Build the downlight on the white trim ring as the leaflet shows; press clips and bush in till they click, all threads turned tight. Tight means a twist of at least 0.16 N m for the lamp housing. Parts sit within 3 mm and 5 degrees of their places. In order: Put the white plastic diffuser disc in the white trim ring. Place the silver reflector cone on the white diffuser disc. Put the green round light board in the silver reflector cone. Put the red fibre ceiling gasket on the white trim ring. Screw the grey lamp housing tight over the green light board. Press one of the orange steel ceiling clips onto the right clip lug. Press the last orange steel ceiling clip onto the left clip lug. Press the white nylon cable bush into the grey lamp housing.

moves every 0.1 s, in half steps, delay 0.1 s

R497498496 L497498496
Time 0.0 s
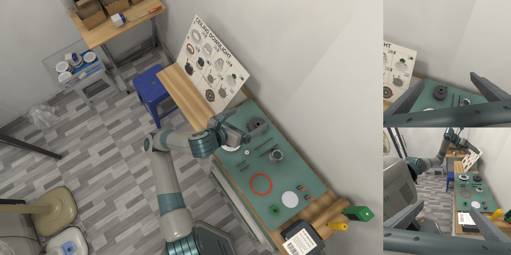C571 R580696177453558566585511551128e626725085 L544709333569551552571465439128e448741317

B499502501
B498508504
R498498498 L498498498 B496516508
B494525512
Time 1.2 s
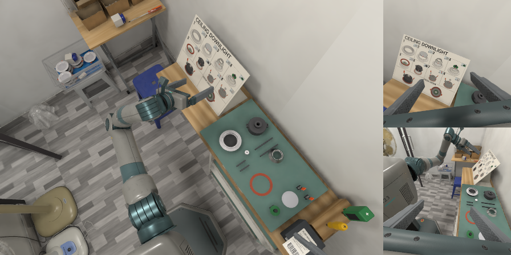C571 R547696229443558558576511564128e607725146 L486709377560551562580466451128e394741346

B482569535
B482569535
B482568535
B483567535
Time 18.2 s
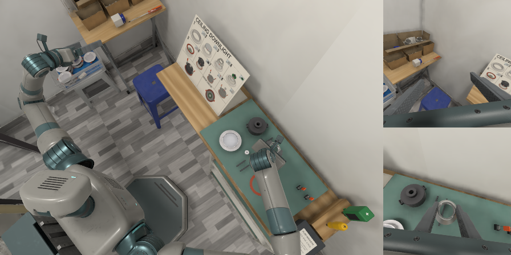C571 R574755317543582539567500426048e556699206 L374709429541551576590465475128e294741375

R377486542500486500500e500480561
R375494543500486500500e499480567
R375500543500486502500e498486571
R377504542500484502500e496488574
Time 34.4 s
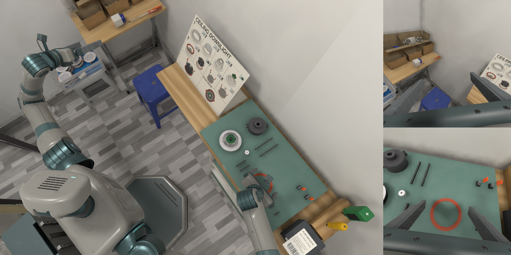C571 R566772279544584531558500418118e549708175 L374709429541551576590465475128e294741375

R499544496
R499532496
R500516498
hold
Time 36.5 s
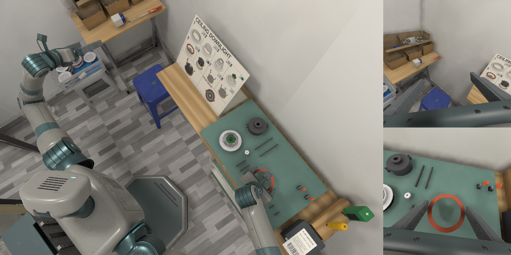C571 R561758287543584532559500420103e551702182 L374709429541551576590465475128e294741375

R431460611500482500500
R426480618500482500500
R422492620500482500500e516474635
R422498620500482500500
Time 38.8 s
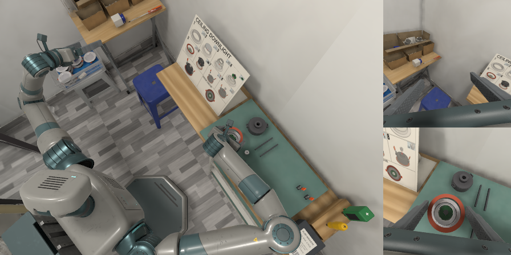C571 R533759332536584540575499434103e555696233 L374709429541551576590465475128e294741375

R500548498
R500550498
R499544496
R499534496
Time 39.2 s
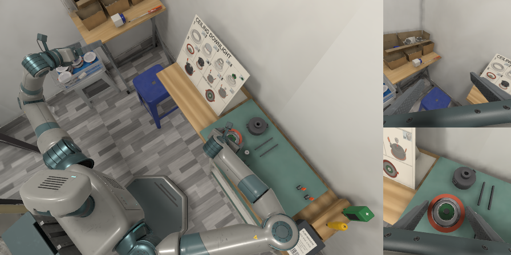C571 R533768332536585540575499434103e555701234 L374709429541551576590465475128e294741375

R499526496
R500520498
R500512498
hold
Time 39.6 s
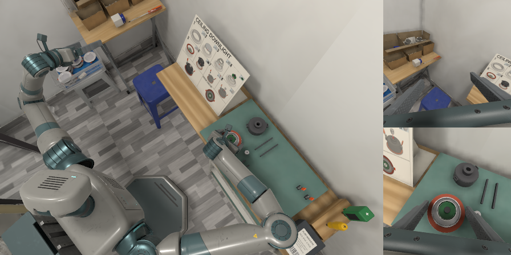C571 R533772332536584540575499434103e555704234 L374709429541551576590465475128e294741375

hold
hold
R499498496500500500511
hold
hold
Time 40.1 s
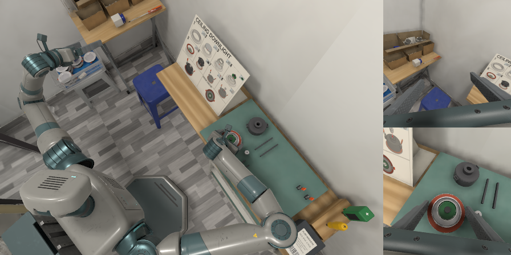C571 R533772332536584540575499434114e555704234 L374709429541551576590465475128e294741375

hold
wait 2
R502496498e500492500 L502500498
R502478498e500482498 L516514499500504500500
R502456498e498470498 L533534501498508500500
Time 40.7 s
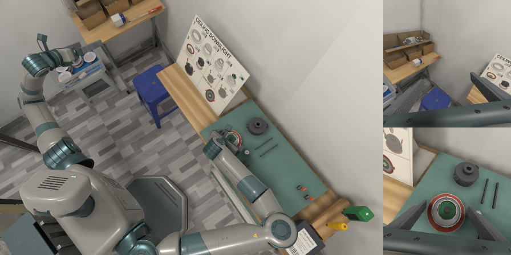C571 R533771332536584540575499434114e555703234 L375710430541551576590465474128e294741375

R509434503e497464496 L557562503496512501500
R518422509500496500488e496454490 L578582503494516499500
R525436516496474501500 L593592501494518499500
R530456519490448502484 L601594498494520499500
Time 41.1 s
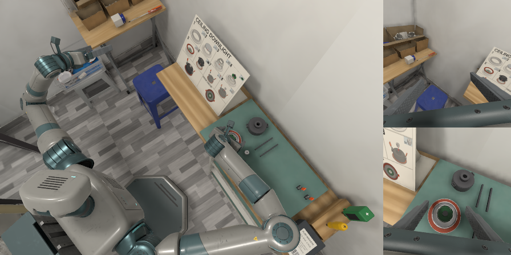C571 R536759334532585541580498440088e555696232 L389725431548554570587464467128e295745373

R527478518484428501500e502480463 L604588491496520501500
R523488515482416501483e501482469 L605580487498522500500
R516492514482412501500 L606572481500524498500
R516494512482410501500 L606564477500524498500e518484523
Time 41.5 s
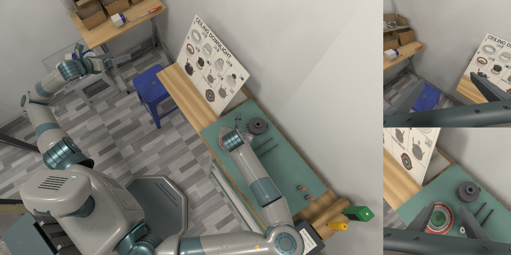C571 R540757337511590542599495485068e555693226 L407739429556555562583464457128e296744375

R518496511482410501488 L606558468500524498500e528480532
R520498511482410501500 L609552462502524500500e545492539
R524498510482408501500 L613548457502524500500e563524540
R528496512482404499500 L619544450504526497500e585560537
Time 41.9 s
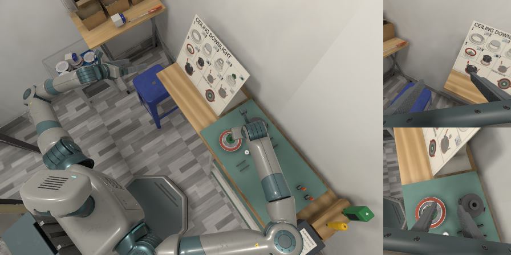C571 R543757339493594533595496531056e555695231 L423747424563555556577464448128e302743381

R532498511483400495500 L624538441506530497500e600582530
R534500513486398488500 L627532433508530497500e609588525
R537500514491398481500 L626526429508530497500e613582520
R538500512494398479500 L623522421508530497500e614574516
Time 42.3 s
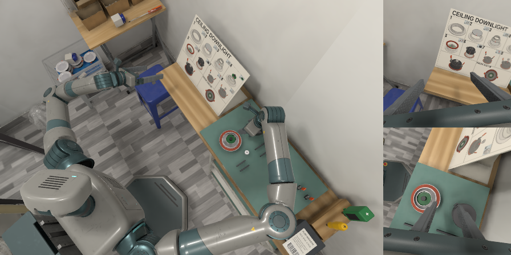C571 R549757341482597517561497579056e552696245 L444754414572552546567465435128e320757386

R538502510496400476500 L620518417510530496500e613568510
R538502510496400476500 L617512412512530496500e610560506
R536504510496400476500 L612508407512530496500e609554500
R534504511496398476500 L609504401513530496500e607548497
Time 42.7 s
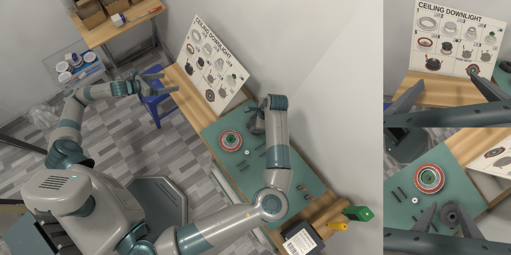C571 R557758344490599504498495600056e548696256 L467757398581548535553470421128e339767387

R534506511496406478500 L605500398513530496500e604542493
R539510514497422482500 L602498394513530496500e604538491
R539514518498444486500 L598496391513530496500e601532487
R533522515499468492500 L593494387515530495500e599530486
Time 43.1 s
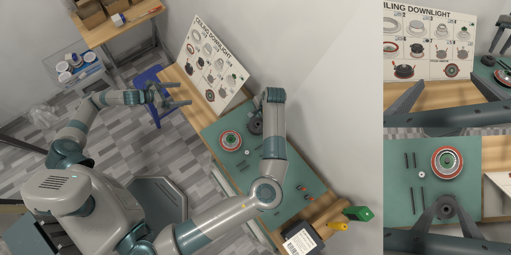C571 R563760347499600500455499589056e545696263 L485757381587544524537476410128e357774386

R522522511 L588492382515530493500e596526482
R513516504 L582490379517530493500e592524481
L577488374519530493500e589520477
L572486373521530492500e587516476
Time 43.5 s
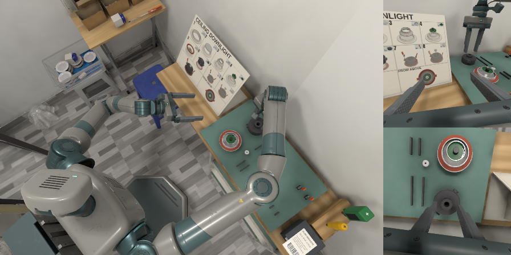C571 R566763348500600500452500588056e544698265 L499756360591539513520485403128e373778383

L568490369521534492500e581512475
L565496368525540490500e567508479
L558512375525538490500e555512477
L549534393517526493500e543528465
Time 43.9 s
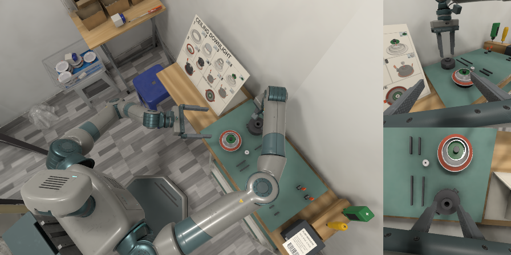C571 R566763348500600500452500588056e544698265 L510757339594533499499498400128e386780378

L537550419e529538455
L522552450e508538460
L508542476e494528475
L501524492e490514489
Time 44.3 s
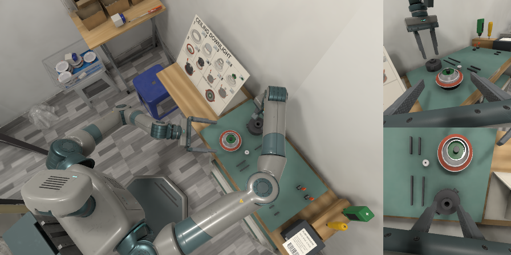C571 R566763348500600500452500588056e544698265 L514764330595532496496500400128e389786372

Le493506497
hold
hold
hold
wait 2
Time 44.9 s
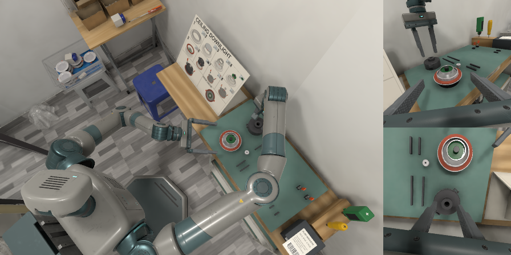C571 R566763348500600500452500588056e544698265 L514766330595532496496500400128e389787371

R496496499 L498496498
R494496499
hold
L498496498
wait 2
L498498498
R498502498
R499514496
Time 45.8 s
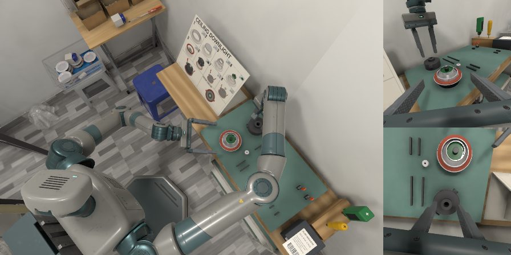C571 R565763348500600500452500588056e544698265 L514765330595532496496500400128e389787371

R499526496
R499532496
R499532496
R500524498
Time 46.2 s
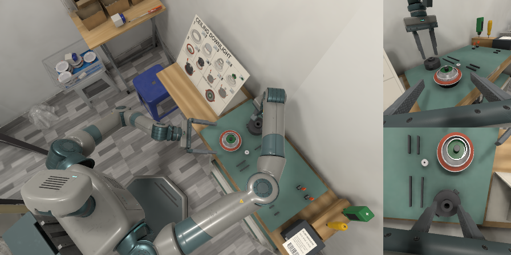C571 R565767348500600500452500588056e544700265 L514765330595532496496500400128e389787371

R498516498
R498508498
hold
hold
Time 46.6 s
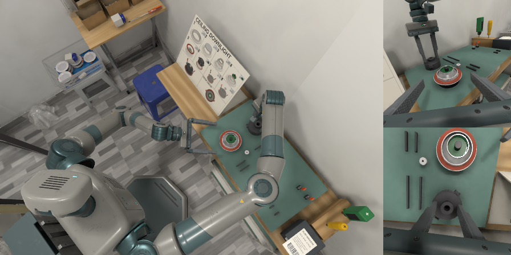C571 R565770348500600500452500588056e544702265 L514765330595532496496500400128e389787371

R498498498500500500472
hold
hold
hold
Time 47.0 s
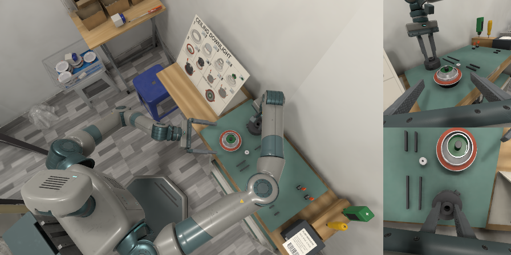C571 R565770348500600500452500588035e545702265 L514765330595532496496500400128e389787371

R498498498500500500493
hold
R498498498500500500504
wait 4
R498478498 L516510497
R495454497 L536522496
R487420492 L554532495
R475400486500502500500 L560532496
R460402480500512500500 L560526494e537504478
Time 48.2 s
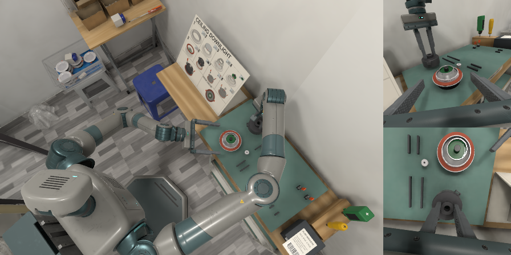C571 R564762347500600500452500588035e545696263 L521769330595532496496500400128e393788369

R451420474500526500500 L556518495e537502480
R446446470500542500500 L548510496e536500484
R445464471500556500500 L540506497e531496489
R440478469500564500500 L524502498e521496494
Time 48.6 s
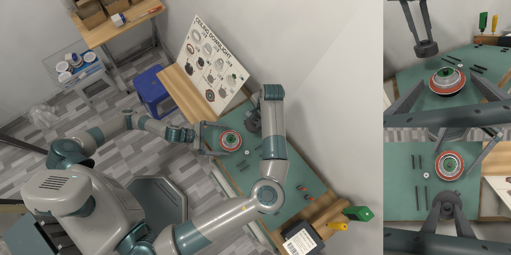C571 R556749342501600500472500596035e546690257 L531773329595532496496500400128e399788366

R434486466498568502500 L510500498500500500473e510498498
R429494463498568502500 Le504498499
R431496465500568502500
R438500468500568500500
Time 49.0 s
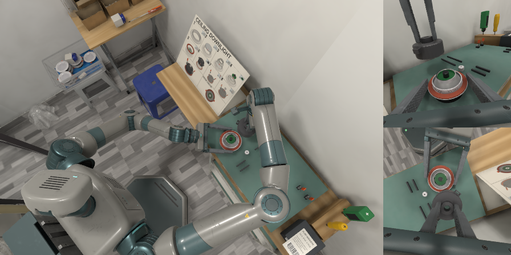C571 R545748337500600500512500599035e548687252 L533773329594533496496500400104e400788365

R445504471500566500500
R445510471498552502500
R443516471500536502500
R451522476
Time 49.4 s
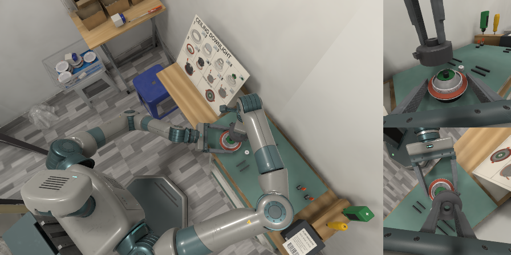C571 R535750332500600500543500590035e549686248 L533773329594533496496500400104e400788365

R467524483
R482516491
hold
hold
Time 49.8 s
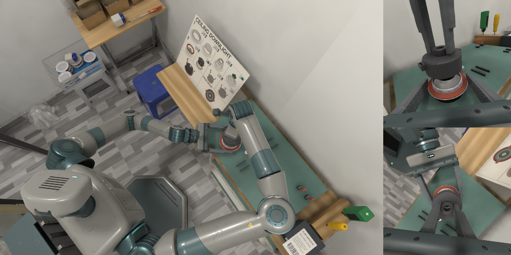C571 R531753330500600500546500589035e550687246 L533773329594533496496500400104e400788365

hold
R498514498
R498528498e501512506
R500538498
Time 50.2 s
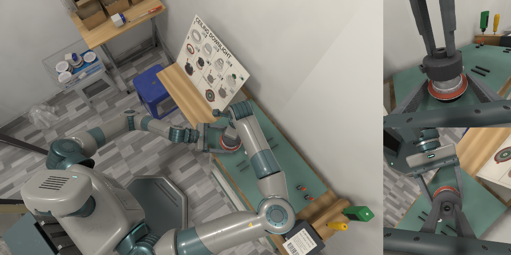C571 R531756329500600500546500589035e550688246 L533773329594533496496500400104e400788365

R500536498
R498530498
R498522498
R498512498
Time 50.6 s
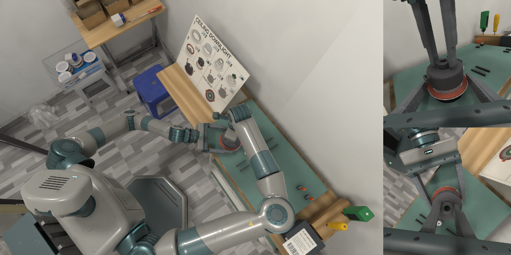C571 R531761329500600500546500589035e551691246 L533773329594533496496500400104e400788365

hold
R498500498
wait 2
R498500498500530500500
R498500498500562500500
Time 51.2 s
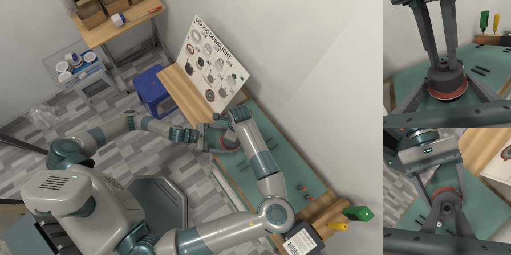C571 R531762329500600500546500589035e551691246 L533773329594533496496500400104e400788365

R498500498500596500500
R498500498498616500500e495486507
R498500498498626500500
R498500498498628500500 L498496500
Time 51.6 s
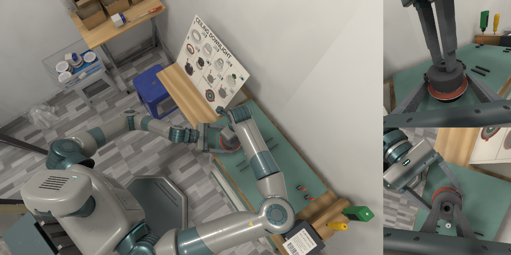C571 R532762329500600500586500551035e550689246 L533773329594533496496500400104e400788365

R498500498500628500500
R498500498500630500500
R498500498500630500500e495484505
R498500498500630500500
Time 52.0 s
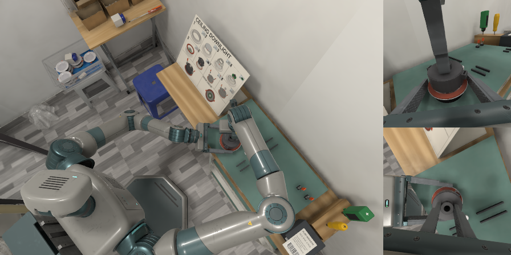C571 R532762329500600500595500468035e550687246 L533773329594533496495500400104e400788365

R498500498500630500500
R498500498500630500500
R498500498500630500500e493482507
R498500498500630500500
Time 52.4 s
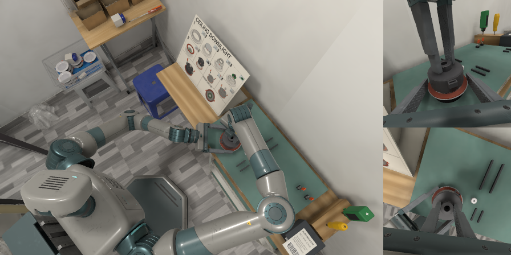C571 R532762329500600500545500411035e549683246 L533773329594533496495500400104e400788365

R496500499500630500500
R496500499500630500500
R496500499500630500500e489478510
R498500498500626500500
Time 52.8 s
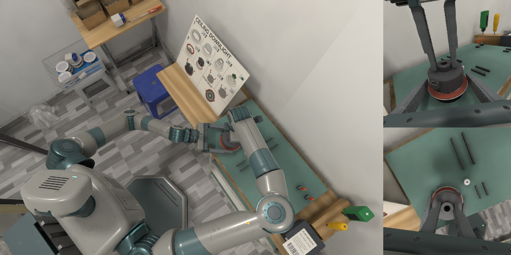C571 R532762329500600501479501402035e548680247 L533773329594533496495500400104e400788365

R498500498500616500500
R498502498500600500511
R498502498500566500500
hold
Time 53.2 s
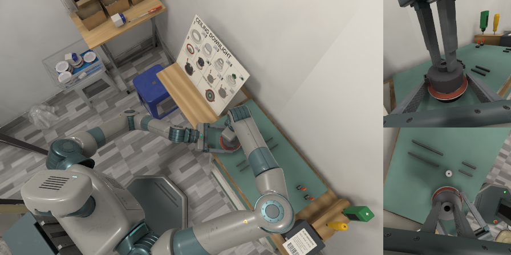C571 R531763329500600500421500439046e546677247 L533773329594533496496500400104e400788365

R498496500500510500500
R496496501500498500500
R498496500500472500500 L498498498
R498498500500440500500
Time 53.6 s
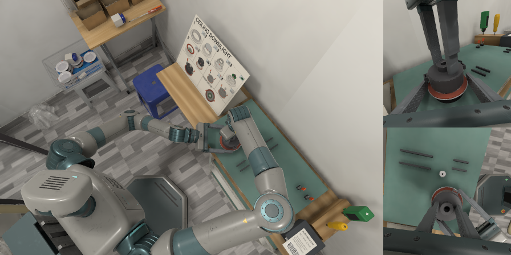C571 R531762329500600500421500439046e546677247 L533773329594533496496500400104e400788365

R498498498500408500500
R498498498500388500500e506520501
R498498498500378500500
R498496500500374500500
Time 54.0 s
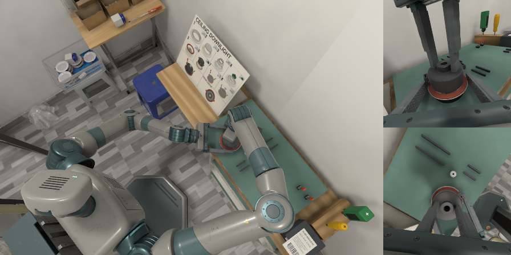C571 R531762329500600500460500408046e547680247 L533773329594533496496500400104e400788365

R498496500502372500500
R498498498500372500500
R498498498502372500500e505520503
R498498498500374500500
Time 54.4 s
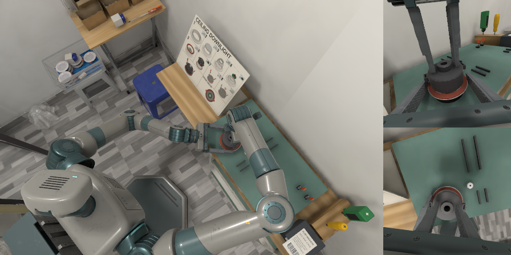C571 R531762329499600500534500406046e549684247 L533773329594533496496500400104e400788365

R498498498500374500500
R496498501500372500500
R498498500502372500500
R498498500502372500500e504518501
